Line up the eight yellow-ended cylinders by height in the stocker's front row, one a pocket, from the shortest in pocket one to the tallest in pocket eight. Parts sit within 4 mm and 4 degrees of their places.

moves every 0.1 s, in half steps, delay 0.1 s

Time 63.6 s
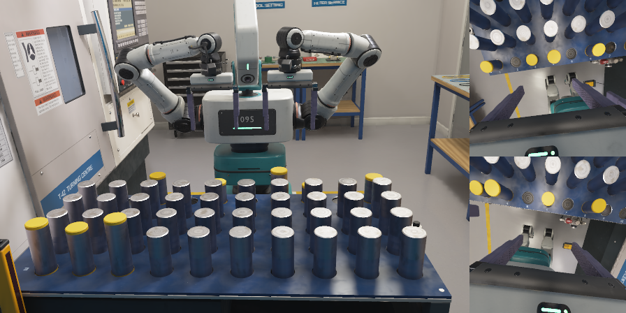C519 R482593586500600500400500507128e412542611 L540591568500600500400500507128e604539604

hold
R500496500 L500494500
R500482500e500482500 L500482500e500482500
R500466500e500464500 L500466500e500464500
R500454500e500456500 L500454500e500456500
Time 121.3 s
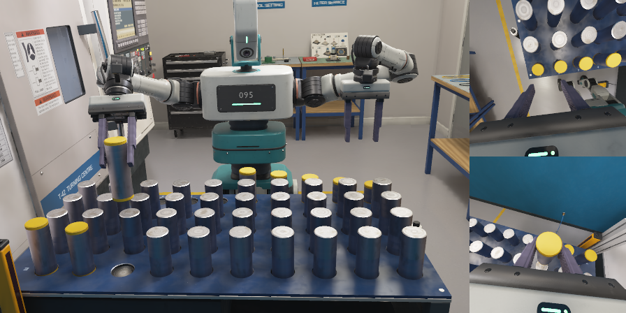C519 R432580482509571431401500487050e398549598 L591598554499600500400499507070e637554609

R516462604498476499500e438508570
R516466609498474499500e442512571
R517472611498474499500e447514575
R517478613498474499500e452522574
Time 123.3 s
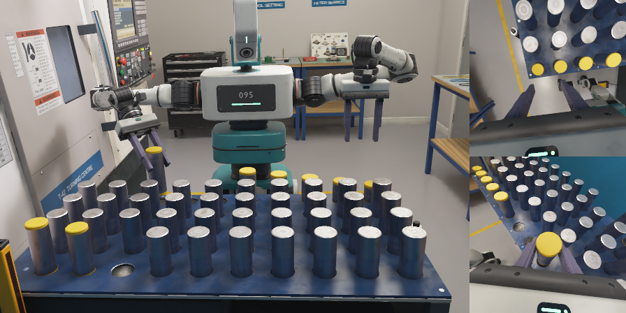C519 R440613553546571447425501434050e372578653 L591598554500600500400500507070e637554609

hold
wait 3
R503482503
R503480503
hold
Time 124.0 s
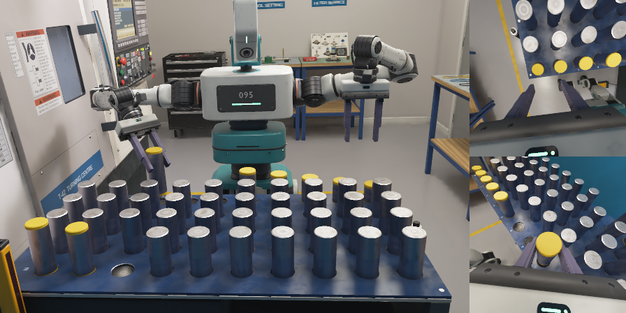C519 R441613553546571447425501434050e372578653 L591598554500600500400500507070e637554609

hold
hold
R499488504500500500500
R498492506501500503500
R501506504501500503500
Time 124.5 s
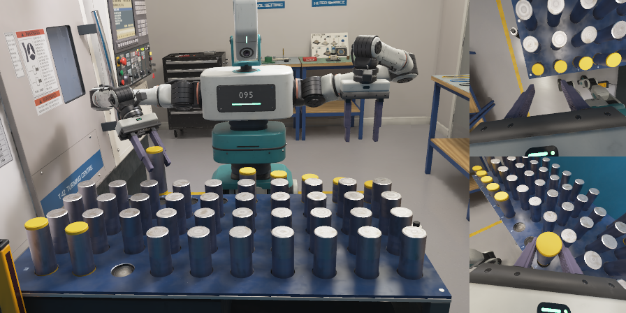C519 R441613553546572448425501434050e372578652 L591598554500600500400500507070e637554609

R501518503
R501522504
R499516504
R501508504
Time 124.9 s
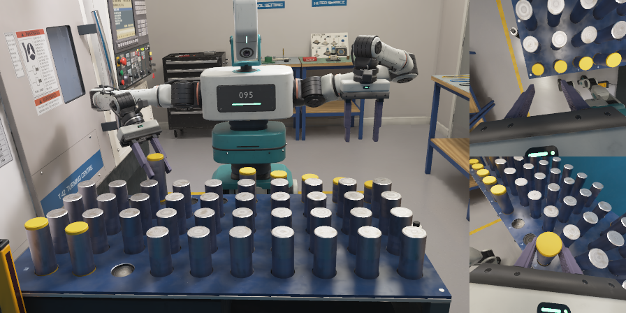C519 R441620553546573448425501434050e372578653 L591598554500600500400500507070e637554609

R501500503
R501494503
hold
R499488504
hold
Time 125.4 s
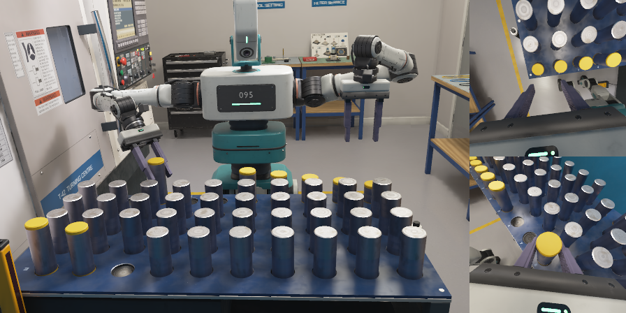C519 R441622553546573448425500434050e372579653 L591598554500600500400500507070e637554609

R502498501500500500520
R502496501
R501494503
hold
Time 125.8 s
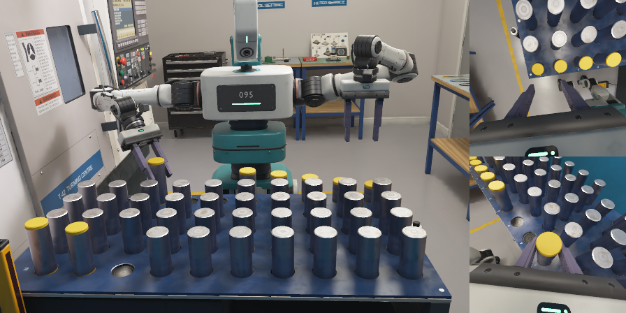C519 R441620553546572447425500434064e372578653 L591598554500600500400500507070e637554609

R499504504
hold
R499500502
R501482503
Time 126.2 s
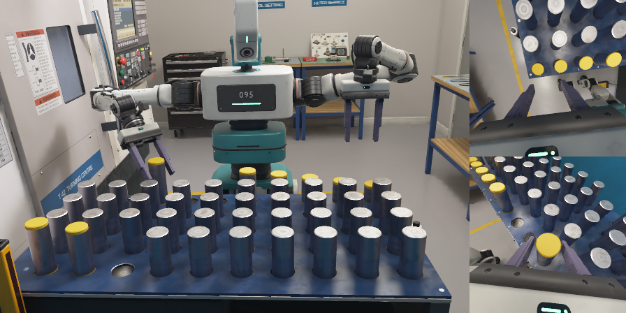C519 R441621553546572448425500434070e372578653 L591598554500600500400500507070e637554609

R500456500
R500430500
R499412497
R496402492500502500500
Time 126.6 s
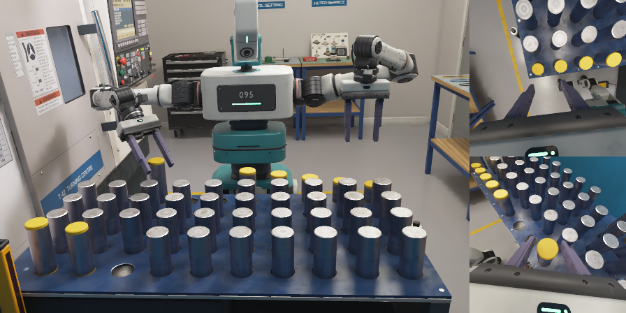C519 R441609553546572448425500434070e372577650 L591598554500600500400500507070e637554609

R494398487500504500500
R490408480500506500500
R484424471499508497500e506466468
R475446460499512497500
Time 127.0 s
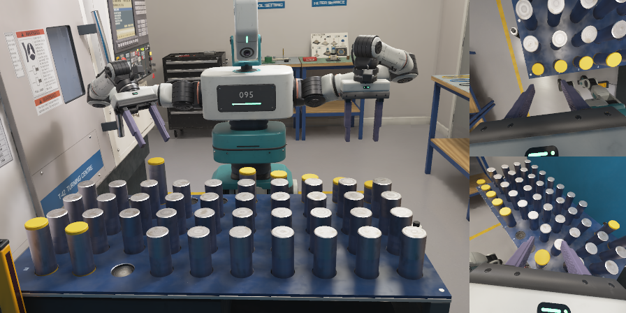C519 R439588550544572447422500437070e373570643 L591598554500600500400500507070e637554609

R469466449498516499500
R459490433498522499500
R451504420496526499500
R443510411496530499500
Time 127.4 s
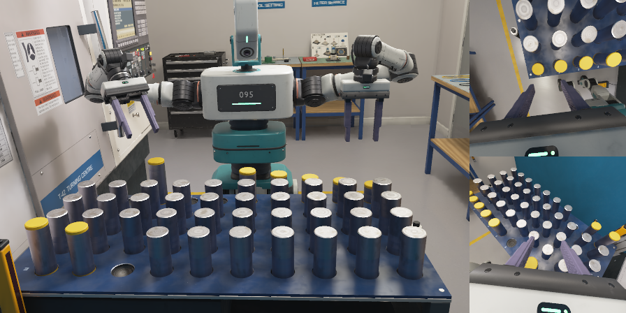C519 R431583537537571440415501448070e374566637 L591598554500600500400500507070e637554609

R440512408496532499500
R439512406496532501500e511482461
R437512405496532501500e514478458
R437512405494532500500e518480453
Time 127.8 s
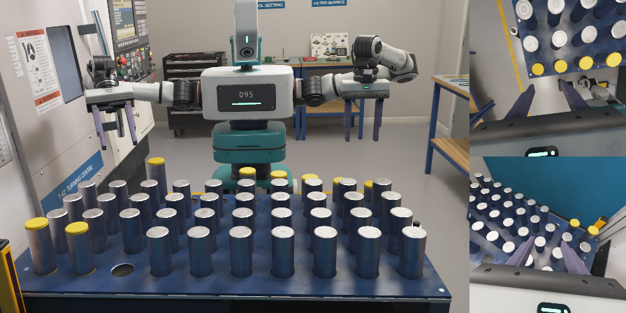C519 R418585517523570432405501469070e376562628 L591598554500600500400500507070e637554609

R437514405496532501500
R437512405496532501500
R437512405496532501500
R436512407494534500500
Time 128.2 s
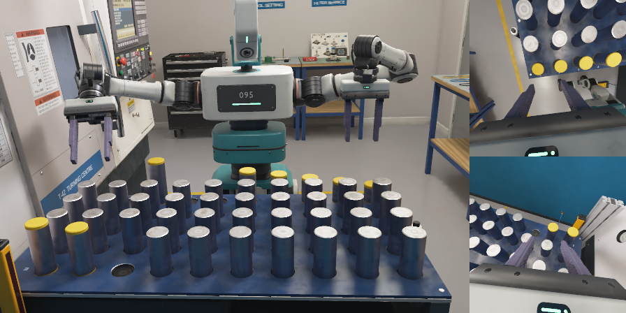C519 R405588497507568427400501492070e382559614 L591598554500600500400500507070e637554609

R436510407494534500500e543484434
R436512407495532503500
R438512409495532503500
R444520416495530503500
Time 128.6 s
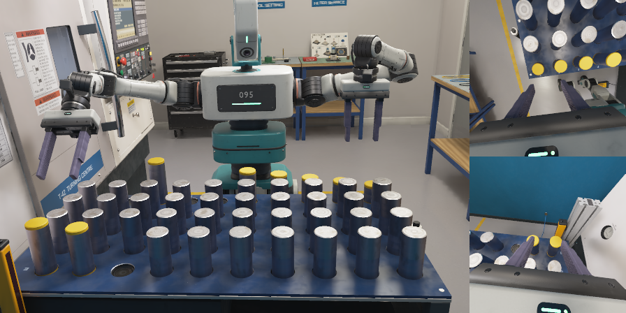C519 R391590476489566426401501516070e394557598 L591598554500600500400500507070e637554609

R451526426497526503500
R466538451497518503500
R483548475497510501500
R490546492
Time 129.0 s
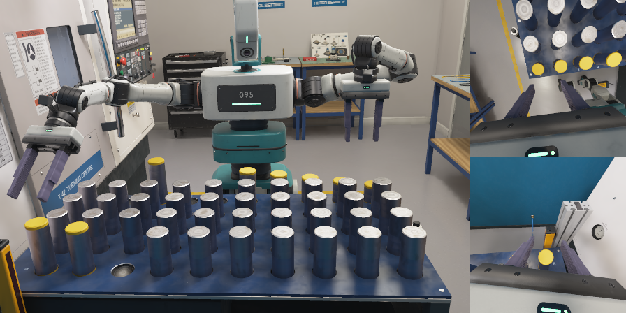C519 R383597463477565428405500531070e405562586 L591598554500600500400500507070e637554609

R496534499
R500518500
R500506500
hold
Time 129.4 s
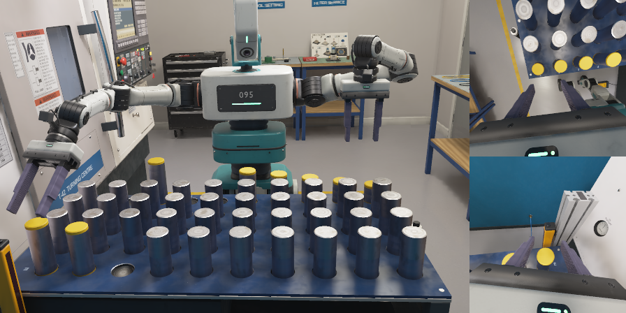C519 R382603463476564428405500532070e404564586 L591598554500600500400499507070e637554609

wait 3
R500502500
R498504499
R498504499
hold
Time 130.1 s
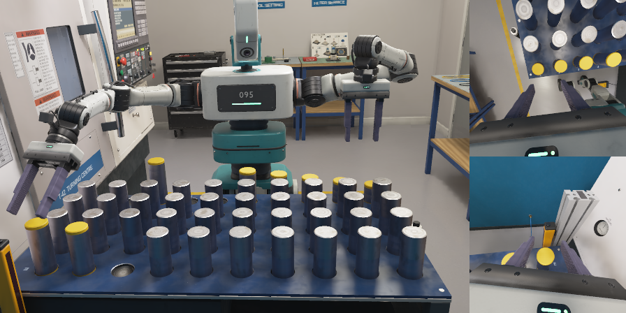C519 R382604463476565428405500532070e405565586 L591598554500600500400499507070e637554609

hold
R498526499
R497554501e492514504
R497574501
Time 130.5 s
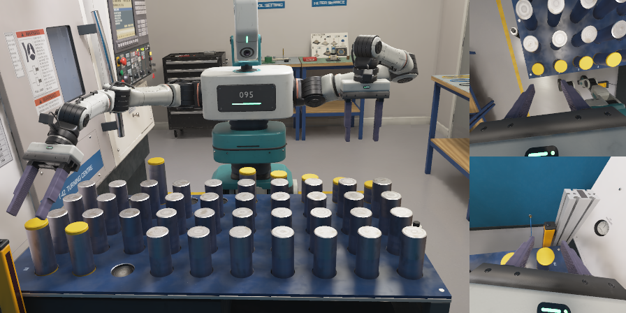C519 R382608463476564428405500532070e404566586 L591598554499600500400499507070e637554609

R500576500
R500564500
R500546500500500500466
R500526500
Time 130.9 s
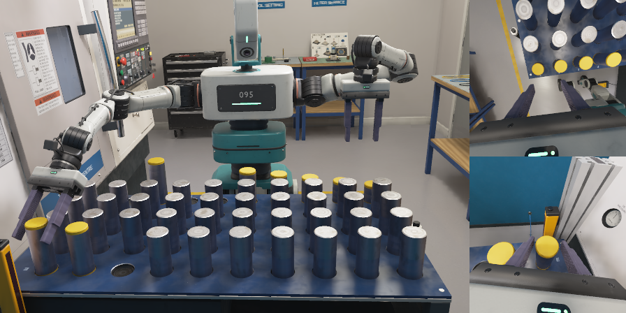C519 R381622463476565428405500532070e403572586 L591598554500600500400500507070e637554609

R500512500
hold
hold
hold
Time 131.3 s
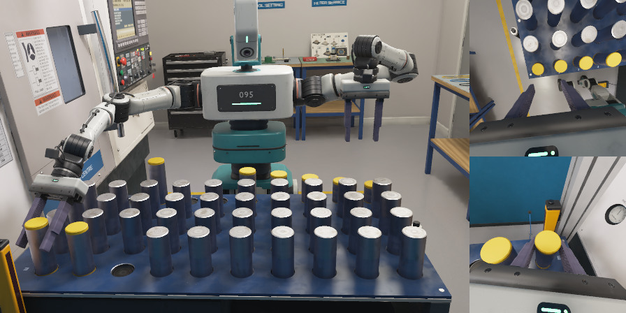C519 R382625462476564428405500532049e404573586 L591598554499600500400499507070e637554609

hold
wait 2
R497480501
R497456503
R497418503
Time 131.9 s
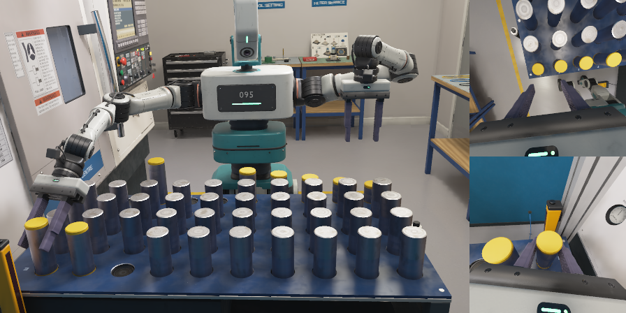C519 R382625463476565428405500532050e403572586 L591598554500600500400500507070e637554609

R501380503
R511354512e495436515
R521364518494500500500e489438520
R525384525494502500500e483446524
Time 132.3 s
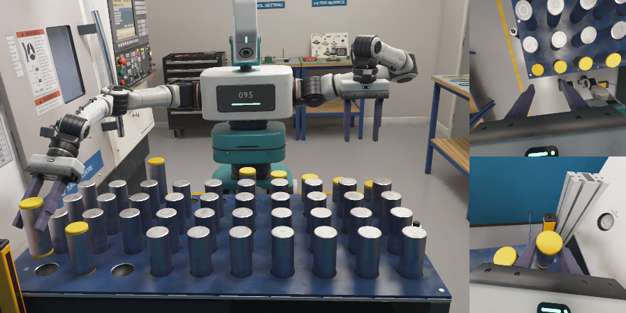C519 R382606464475566429405500532050e402562588 L591597554500600500400500507070e637554609

R531404534496502501500e480454527
R540418543496502501500e475456536
R548428552496504501500e474460540
R557446562496504501500e473466544
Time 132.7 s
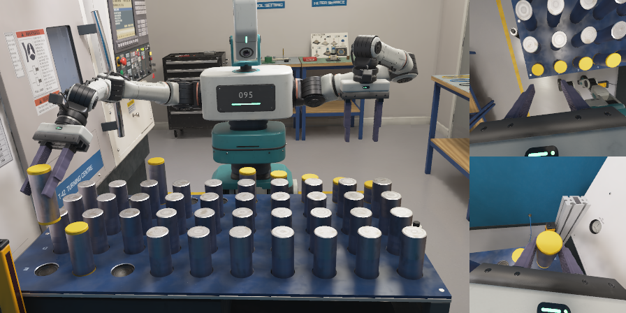C519 R389592472473566429406500535050e397554596 L591598554500600500400500507070e637554609

R566458568496504499500e473472544
R569470576496506499500e475476542
R572472581496506501500e482476536
R576476582496506501500e485482531
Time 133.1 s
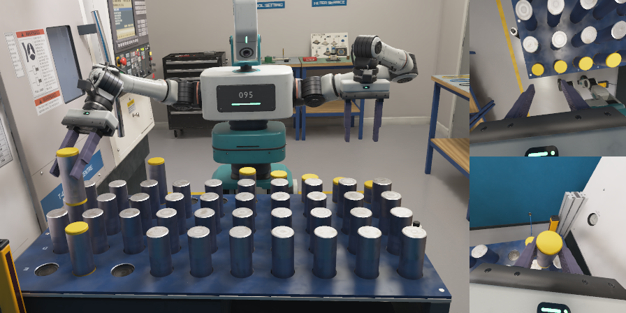C519 R402589487470565430408500539050e392550604 L591598554500600500400500507070e637554609

R576476582496506499500e492482525
R574478582498506499500e498480518
R572476581497506501500e502478511
R574476582496506501500e506478506
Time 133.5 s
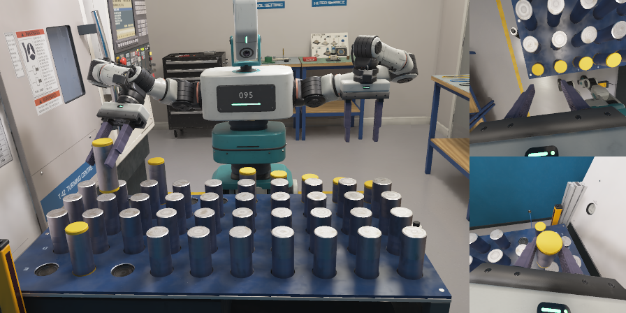C519 R417590505467566432410500544050e391547608 L591598554500600500400500507070e637554609

R574478582496508501500e512474502
R572480581496508501500e520470496
R573480579496506501500e525466494
R572480581498506499500e534464488
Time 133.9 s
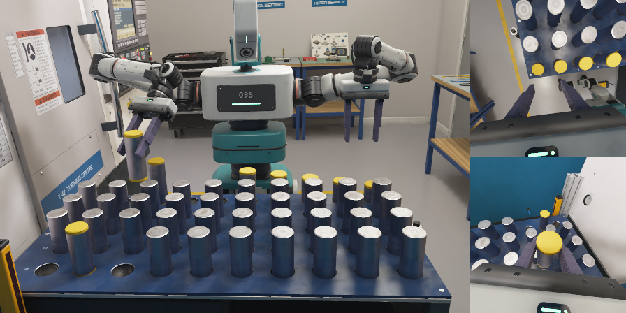C519 R432590522463565434412500548050e394541607 L591598554500600500400500507070e637554609

R572484581498508499500e539462484
R569492576496506501500e545464479
R562502572496506501500e553470475
R553514562497506501500e549476472
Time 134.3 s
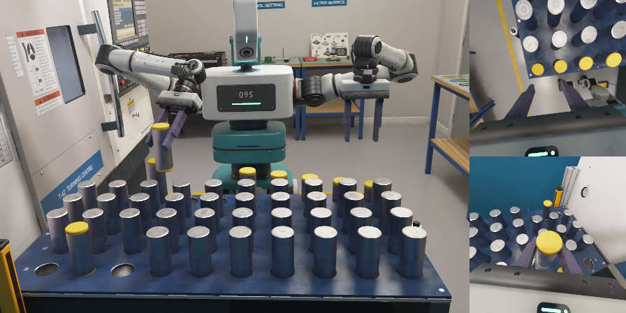C519 R447591539460565435415500552050e403535602 L591598554500600500400500507070e637554609

R544526551497504501500e549486468
R533542539497504501500e546498465
R525552527e542508463
R515558518e533518465
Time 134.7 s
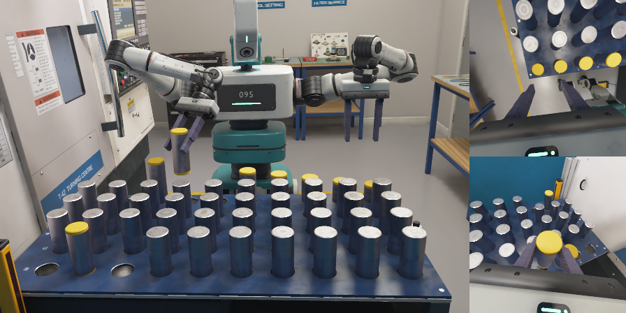C519 R455601549458565436417500555050e413535594 L591598554500600500400500507070e637554609

R509556510e523522470
R504542506e516520478
R503522505e513514487
R503504505e508504496
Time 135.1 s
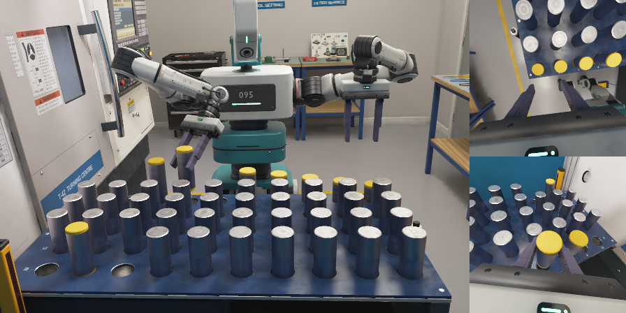C519 R456614550458564436417500555050e417540588 L591598554500600500400500507070e637554609

Re501496503
hold
hold
hold
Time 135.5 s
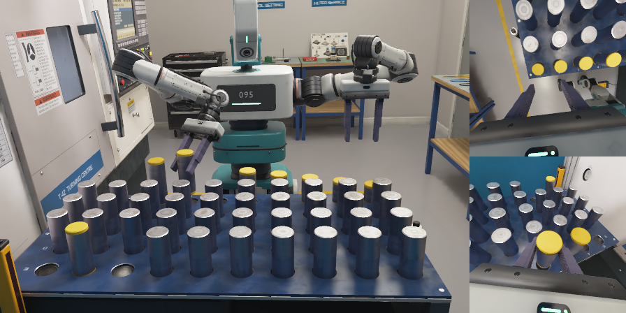C519 R456615550458564436417500555050e417540588 L591598554500600500400500507070e637554609

hold
R503488505
hold
R503488505
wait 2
R503510505
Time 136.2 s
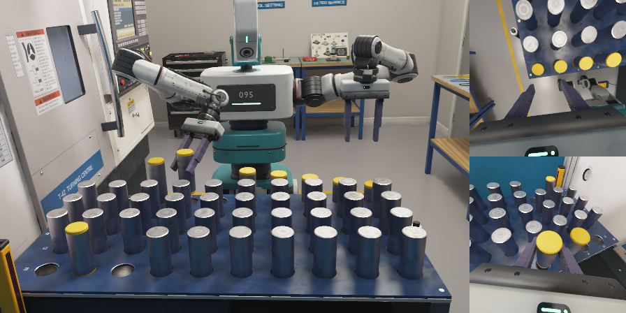C519 R456615551458565436417500555050e417539588 L591598554500600500400500507070e637554609

R503528505
R503534505e514518484
R503522503e513514487
R503512505e511508493
